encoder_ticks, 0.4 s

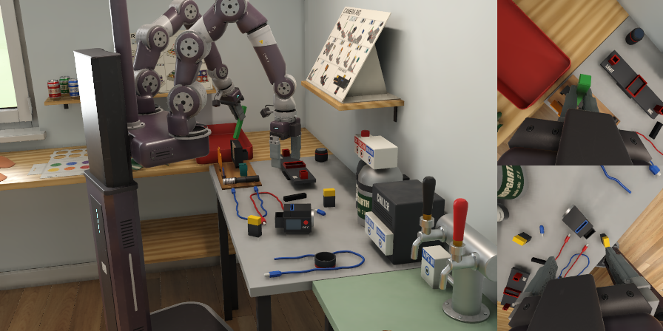R joints 38 10 25 120 0 25 32, 292 -367 233, 0 0 -100, -93 -35 0, 94. L joints 10 22 26 109 -2 -3 6, 494 265 219, 44 8 -89, 24 -97 3, 15. Torso joints 740. Base. Camera -641 -1755 766, 47 82 -31, 86 -51 -4
2477,2165,2337,3411,2048,2330,2407,94,2163,2293,2344,3286,2023,2014,2118,15,740,0,0,2048

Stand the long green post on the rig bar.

2478,2165,2337,3411,2049,2330,2405,94,2125,2491,2294,3153,1653,1777,2285,9,740,0,0,2048
